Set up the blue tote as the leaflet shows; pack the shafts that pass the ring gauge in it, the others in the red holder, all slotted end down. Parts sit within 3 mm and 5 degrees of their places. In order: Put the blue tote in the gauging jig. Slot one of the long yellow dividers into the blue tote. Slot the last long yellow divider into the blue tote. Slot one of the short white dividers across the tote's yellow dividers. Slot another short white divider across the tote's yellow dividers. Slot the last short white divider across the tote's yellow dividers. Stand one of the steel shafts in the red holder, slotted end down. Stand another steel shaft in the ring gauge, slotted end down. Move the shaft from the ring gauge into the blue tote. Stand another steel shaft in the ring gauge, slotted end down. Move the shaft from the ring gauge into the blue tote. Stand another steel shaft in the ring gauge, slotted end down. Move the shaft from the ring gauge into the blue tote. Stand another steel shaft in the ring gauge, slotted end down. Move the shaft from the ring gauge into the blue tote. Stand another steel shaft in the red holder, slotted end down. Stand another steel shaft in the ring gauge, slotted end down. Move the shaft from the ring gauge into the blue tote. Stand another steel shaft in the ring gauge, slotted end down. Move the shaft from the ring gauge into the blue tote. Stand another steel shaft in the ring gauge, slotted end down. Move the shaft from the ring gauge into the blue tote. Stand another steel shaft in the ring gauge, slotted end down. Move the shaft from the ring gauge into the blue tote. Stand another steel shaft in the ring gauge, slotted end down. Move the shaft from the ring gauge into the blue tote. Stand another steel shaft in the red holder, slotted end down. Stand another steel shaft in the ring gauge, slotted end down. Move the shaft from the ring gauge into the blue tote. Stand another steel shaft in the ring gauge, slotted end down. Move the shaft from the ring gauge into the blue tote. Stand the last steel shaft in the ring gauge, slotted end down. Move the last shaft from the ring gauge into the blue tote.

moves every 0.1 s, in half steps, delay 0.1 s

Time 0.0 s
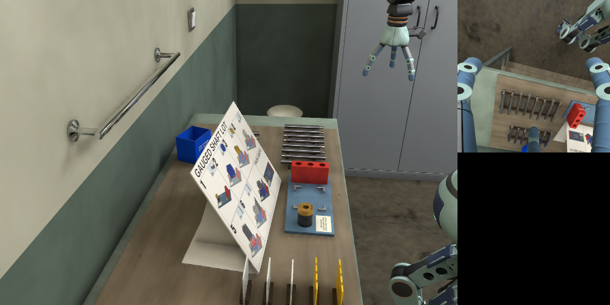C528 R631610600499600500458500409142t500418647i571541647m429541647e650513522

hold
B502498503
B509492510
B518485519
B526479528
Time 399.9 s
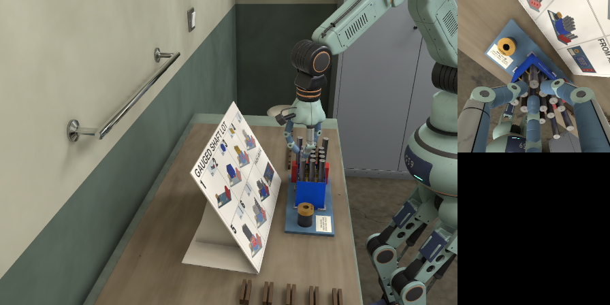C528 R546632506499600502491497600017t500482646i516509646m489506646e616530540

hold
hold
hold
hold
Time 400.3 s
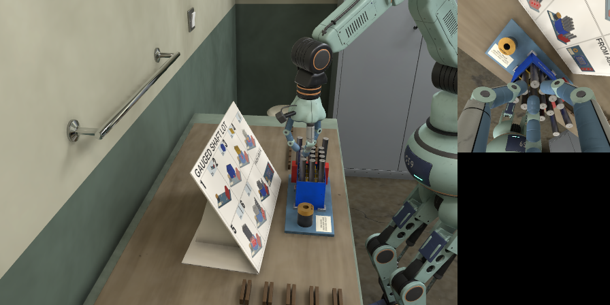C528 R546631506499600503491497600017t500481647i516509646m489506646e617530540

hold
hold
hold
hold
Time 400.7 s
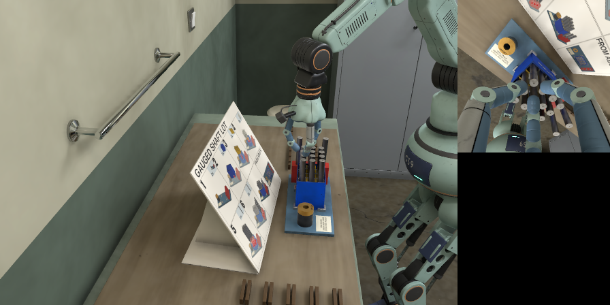C528 R546631506499600503491497600017t500481647i516509646m489506646e617530540

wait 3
R501496499m497502500
R511480497t500488500i510506501m485509501
R525458494t500481500i516509501m479513501
R541434493i515509500
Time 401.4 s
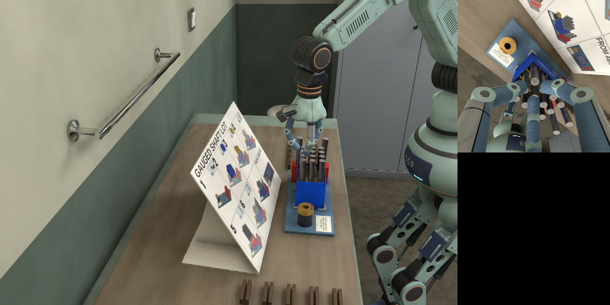C528 R547629505499600503491497600023t500479647i518510647m485508646e618529540

R549422493
R544432493
R531450494
R514474497
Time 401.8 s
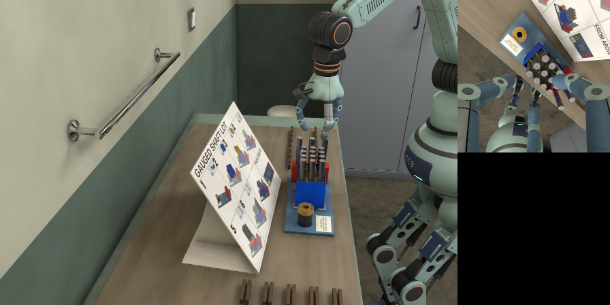C528 R557614504498600502491497600058t500462647i532519647m468519647e628522544

R506492500
hold
hold
hold
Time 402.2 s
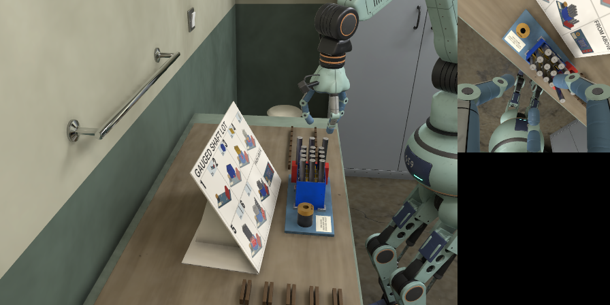C528 R559611503499600503491497600059t500462647i533519647m468519647e630521545

hold
hold
hold
hold
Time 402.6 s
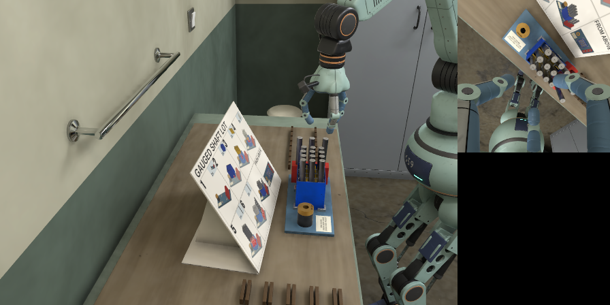C528 R559611503499600503491497600059t500462647i533519647m468519647e630521545

hold
hold
hold
hold
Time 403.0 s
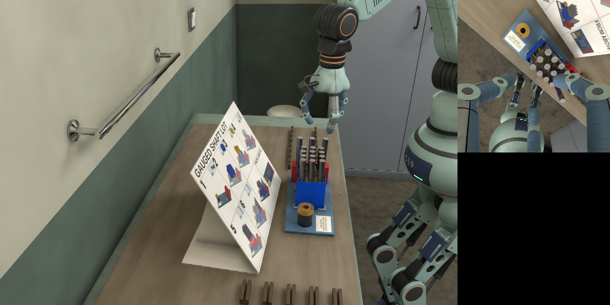C528 R559611503499600503491497600059t500462647i533519647m468519647e630521545

done
